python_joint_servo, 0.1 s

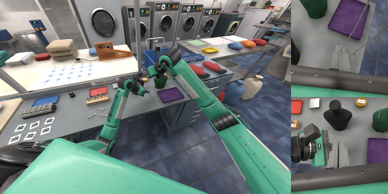R joints 66 2 -51 94 -133 89 21, 627 144 1117, 41 49 -77, 76 -65 -1, 1. L joints 23 8 -4 112 36 -89 158, 645 163 970, 58 -49 -65, -65 -76 -1, 0. Torso joints 664. Camera 133 25 1456, 67 20 -72, 29 -96 0
right.servo_j([1.146, 0.035, -0.897, 1.647, -2.315, 1.551, 0.362])
right.gripper.move(0.001)
left.servo_j([0.400, 0.144, -0.072, 1.951, 0.622, -1.545, 2.749])
left.gripper.move(0.000)
torso.move(0.664)

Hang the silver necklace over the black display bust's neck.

right.servo_j([1.145, 0.035, -0.899, 1.641, -2.318, 1.543, 0.357])
right.gripper.move(0.005)
left.servo_j([0.402, 0.151, -0.062, 1.954, 0.633, -1.552, 2.747])
